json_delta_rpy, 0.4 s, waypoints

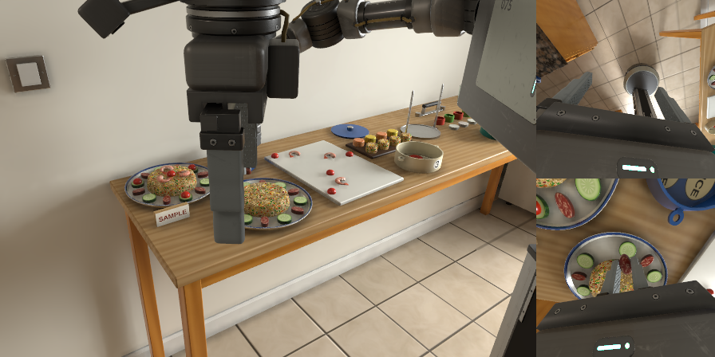R 592 -396 78, -1 0 -100, -44 -90 0, 19. L 515 369 441, 0 0 -100, 0 -100 0, 110. Camera 477 669 604, 4 -89 -46, -100 -5 1

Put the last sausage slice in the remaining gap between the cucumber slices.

{"right": {"position": {"x": 32.4, "y": 34.0, "z": -10.4}, "rotation": {"roll": 0.0, "pitch": -0.2, "yaw": 1.3}, "grip": 0.16}, "left": {"position": {"x": -0.4, "y": 0.0, "z": 0.2}}}
